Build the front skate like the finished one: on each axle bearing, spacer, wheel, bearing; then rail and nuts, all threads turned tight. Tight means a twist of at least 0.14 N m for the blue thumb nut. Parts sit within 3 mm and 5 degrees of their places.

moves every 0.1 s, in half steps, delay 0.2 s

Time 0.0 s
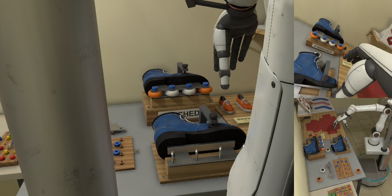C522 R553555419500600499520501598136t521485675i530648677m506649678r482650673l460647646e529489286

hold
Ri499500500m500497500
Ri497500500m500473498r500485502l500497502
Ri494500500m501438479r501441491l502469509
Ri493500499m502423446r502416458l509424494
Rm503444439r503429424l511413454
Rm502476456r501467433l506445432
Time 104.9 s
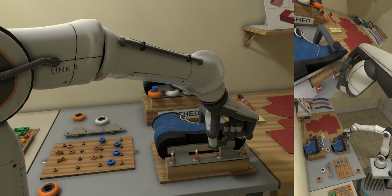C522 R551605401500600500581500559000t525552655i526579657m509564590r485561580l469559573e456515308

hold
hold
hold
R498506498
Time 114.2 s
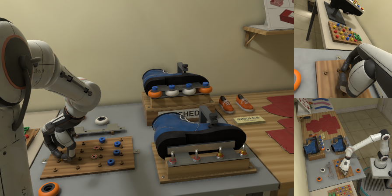C522 R422627426500600500417500556000t524552655i526580657m509562594r486558584l470558575e451517320

Ri501491495m500501497r499501497l500501498
hold
Rm500502498r499502498l500501499
hold
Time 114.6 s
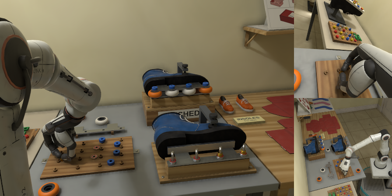C522 R422627426500600500417500556000t524552655i526580657m509563590r486559580l469559573e451517320

R502498498
R504496499
R506490499
R506484501
R512476498500502500500
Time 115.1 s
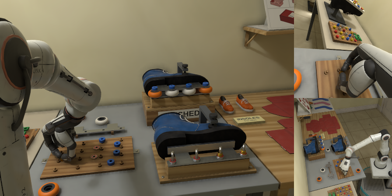C522 R422627426500600500417500556000t524552655i526580657m509564589r485561579l469560572e451517319

R523466494500506500500
R539458489500514500500
R556458486500526500500
R566462482500536500500
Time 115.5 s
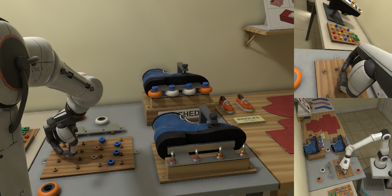C522 R425622426500600500418500557000t524552655i526580657m509564589r485561579l469560572e451516317

R568464482500538500500
R570464481500538500500
R572464481500538498500
R569464479498538498500
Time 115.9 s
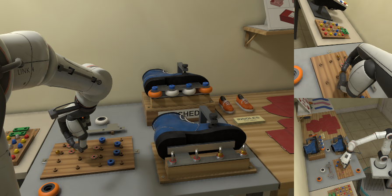C522 R438614422500600501434499575000t524552655i526580657m509564589r485561579l469560572e451515305

R570464481498538498500
R570466481500538498500
R568466482500538498500
R570464481500538498500
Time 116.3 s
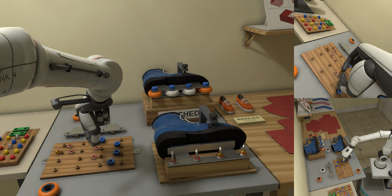C522 R453606419499600500458499591000t524552655i526580657m509564589r485561579l469560572e449516294

R570464483498538498500
R570466483497538496500
R572468481499538496500
R572472481500538498500
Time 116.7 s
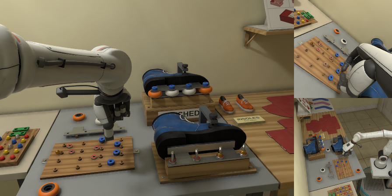C522 R468599415499600501486499599000t524552655i526580657m509564589r485561579l469560572e445517287

R576478480500538498500
R576486482498538498500
R576492482498538498500
R578496480497538496500
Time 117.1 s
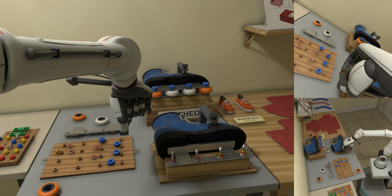C522 R483593411499600501514499599000t524552655i526580657m509564589r485561579l469560572e442518284

R578500480499538496500
R578500480499540496500
R576502480500538498500
R576504482498538498500
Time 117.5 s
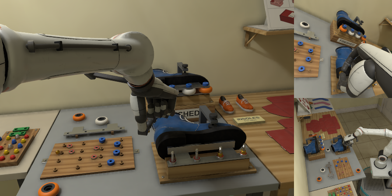C522 R500592407499600500542500591000t524552655i526580657m509564589r485561579l469560572e441518285

R578510482498538498500
R574518483499538496500
R568528484499536496500t502509496i502490494
R557530488497530496500
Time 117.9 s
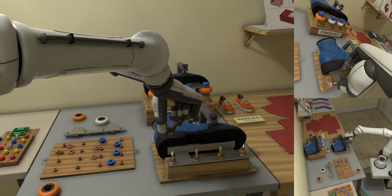C522 R516593403498600500566501575000t524552655i526580657m509564589r485561579l469560572e442517290

R545532490498518498500
R528522495
R512512498
hold
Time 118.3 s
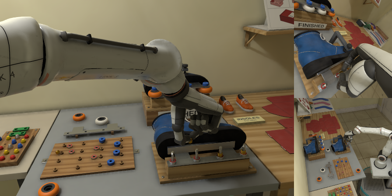C522 R529599400499600500581501559000t524552655i526579657m509564589r485561579l469560572e445516295

hold
hold
hold
hold
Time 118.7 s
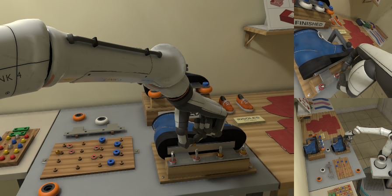C522 R530601399500600500581500559000t524552655i526579657m509564589r485561579l469560572e445516296

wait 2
R506508499
R512514498
R512514498
R508510499
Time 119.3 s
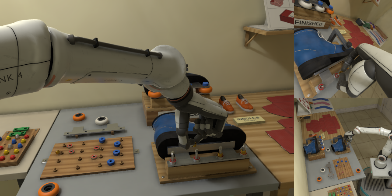C522 R531602399500600499581500559000t524552655i526579657m509564589r485561579l469560572e446516296

R506508499
R504506499
R502504500
hold
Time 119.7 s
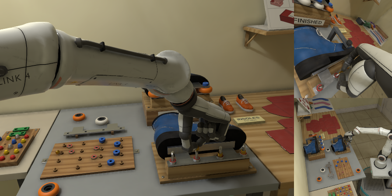C522 R533604399500600500581501559000t524552655i526579657m509564589r485561579l469560572e447515298

hold
hold
R500502500
R500504500
hold
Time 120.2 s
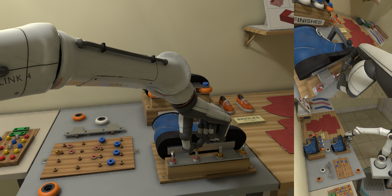C522 R533605399500600500581500559000t524552655i526579657m509564589r485561579l469560572e447515298

hold
hold
R500506500
R500514500
R498520500
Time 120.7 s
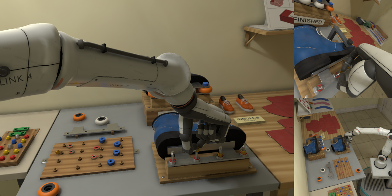C522 R533605399500600500581500559000t524552655i526579657m509564589r485561579l469560572e447515298

R498522498
R500522498
R500520500
hold
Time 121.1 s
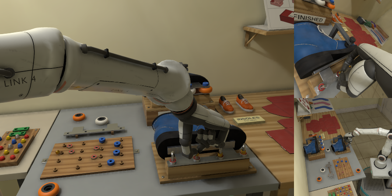C522 R533610399500600499581500559000t524552655i526579657m509564589r485561579l469560572e448515299

R500502498i502491496
R500500498
hold
Rt501508496i501493496
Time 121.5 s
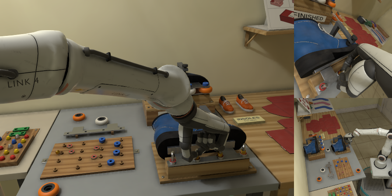C522 R533612399500600500581500559000t524552655i526579657m509564589r485561579l469560572e448515300

Rt500503499i500498499
Rt500499500i500501500
Rt500498500
Rt500497500i500502500
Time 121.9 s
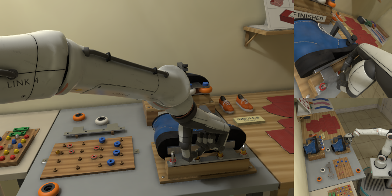C522 R533612399500600500581500559000t524552655i526579657m509564589r485561579l469560572e448515300

Rt500497500i499503500
Rt500495500i499507500m500499503r500499502l500499502
Rt500495500i499507500m500499508r501496504
Rt500496499m500499508r500498509l501497507
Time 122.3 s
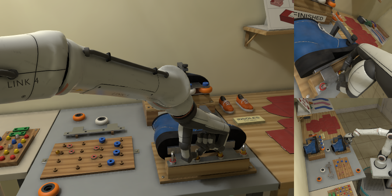C522 R533612399500600500581500559003t524549655i526582657m509564589r485561579l469560572e448515300

Rm499500509r500499506l502496506
Rm499500508r500500504l501498507
Rm500499507r500500503l501499506
R500496500t500501500m500499505r500500503l500501504
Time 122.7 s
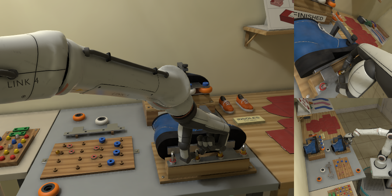C522 R533612399500600500581500559010t524544654i525588657m509563599r486558587l469556579e448515300

R500486500r500500503l501500503
R500474500r500500503
R500464500r500500503
R496456501t500499500i499501499
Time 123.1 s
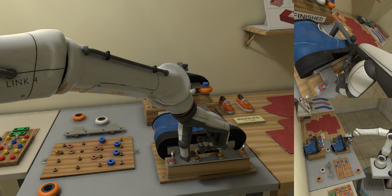C522 R533610399500600500581500559009t524545654i525589657m509561605r486558591l470556584e448515299

R477450506500496500500
R453450512500492500500
R427458521500484500500
R405472527500478500500
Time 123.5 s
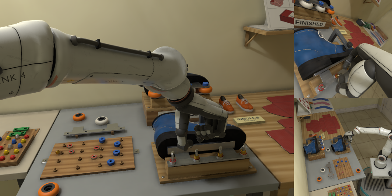C522 R530600401500600500580500560010t524544654i525590656m509562605r486558593l470555585e446515297

R396486529500476500500
R392494530500474502500
R392498532501474504500
R392502532499474504500
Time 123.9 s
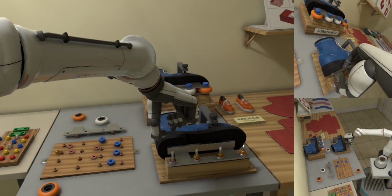C522 R510595406502600500569499572010t524544654i525590656m509562605r486558593l470555585e443517289

R392504532499474504500
R392508532501476504500
R394516531501476504500
R396526531501474504500
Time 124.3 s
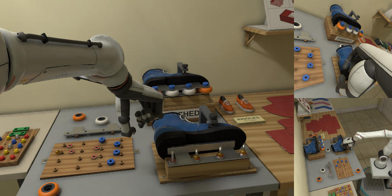C522 R487595413502600499555500584010t524544654i525590656m509562605r486558593l470555585e445517284

R396534531501474504500
R397538529501474504500
R399540528501474504500
R397540529501474504500
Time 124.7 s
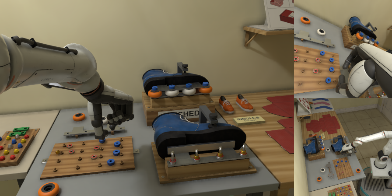C522 R462602420502600499536500593010t524544654i525590656m509562605r486558593l470555585e450517287

R397540529501474504500
R397540529503476504500
R399540528503476504500
R401538528501476504500
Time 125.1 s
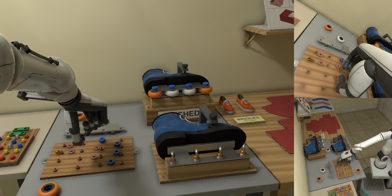C522 R443609426502600499520501598010t524544654i525590656m509562605r486558593l470555585e452516293

R409536527501476504500
R421536522501480504500
R440534517503486504500
R459532511
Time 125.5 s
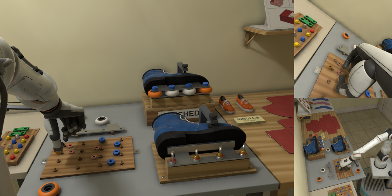C522 R422617432502600499503501600010t524544654i525590656m509562605r486558593l470555585e450515304

R481520506
R494508501
R502500498500500502500
hold
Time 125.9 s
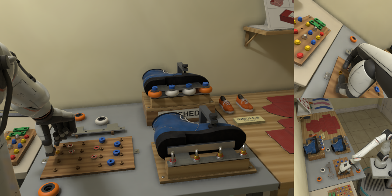C522 R415623434501600500498500600010t524544654i525590656m509562605r486558593l470555585e448516311

hold
hold
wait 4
R503510506
R504520511
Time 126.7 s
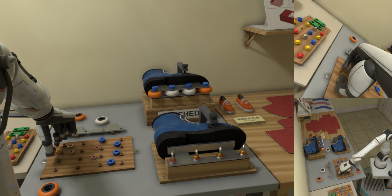C522 R415623434500600500498500600010t524544654i525590656m509562605r486558593l470555585e448516311

R501522508
R500512500
R502506498
hold
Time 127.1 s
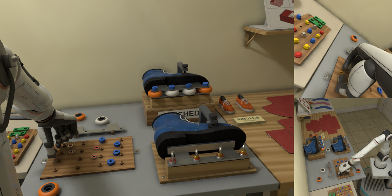C522 R415626436500600500498500600010t524544654i525590656m509562605r486558593l470555585e447516314

hold
Rt500503500i500497500
Rt500505500i500495500
Rt500505500
Ri500495500
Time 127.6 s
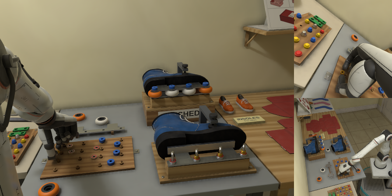C522 R415627435500600500498500600010t524544654i525589656m509562605r486558593l470555585e447516314

Rt500502500i501495500
Rt500502500i501495500
Rt500503500i501495500
Rt500503500i500495500
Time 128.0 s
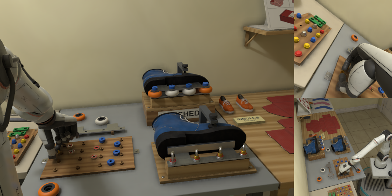C522 R415627435500600500498500600002t524549654i525584657m509561605r486558593l470555585e447516314

Rt500504500i500495500
Rt500500499i500499499
Rt501503498i501497497m500500497r500500498l500500498
Rm500500495r500500496l501500496
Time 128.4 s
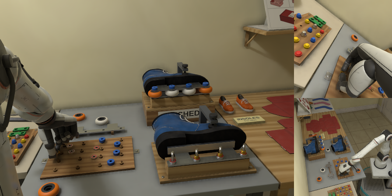C522 R415627435500600500498500600000t524551655i526580658m509561605r486558593l470555585e447516314

Rt501504498i501496498r500500496
R498498498t501503499i500497499m500500495r500500496l501501496
R493498497m500500496r500500496l500501496
R493498497m500501496r500501496
